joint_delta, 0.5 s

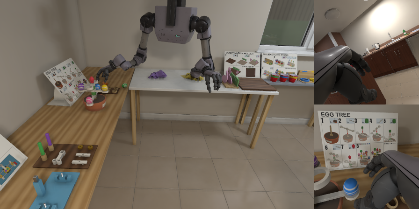R joints -15 16 112 -28 -77 116, 398 -457 164, 53 -5 -85, -10 -99 0, 61, tips 15 9 125, 24 84 126, 5 85 126, -11 40 66, -27 38 59. L joints -14 14 120 -46 -55 68, 452 421 295, 55 33 -77, -52 -59 -62, 41, tips 15 -19 124, 23 -75 126, 5 -74 125, -11 -40 66, -27 -38 59. Torso joints 622. Base. Camera 1511 519 733, -81 -34 -48, -41 91 4

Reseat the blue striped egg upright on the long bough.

R527496454499521501500t500500500i500500500m500500500r500500500l500500500 L500500500500500500501t500500500i500499500m500499500r500500500l500500500 B500500500
